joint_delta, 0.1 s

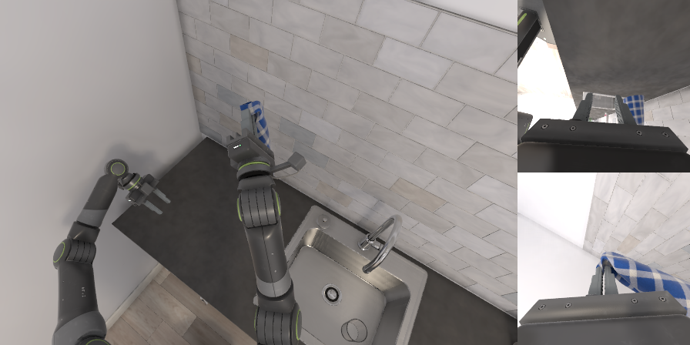R joints 104 -10 56 17 -53 -113, 664 214 855, 75 66 10, 43 -37 -82, 4. L joints 32 65 66 105 -107 -80, 516 487 349, 12 -70 -71, 99 17 0, 40. Torso joints 760. Camera 313 -25 1267, 49 28 -83, 56 -83 6

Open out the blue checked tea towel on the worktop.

R485507558555445542502 L500500499500500499500
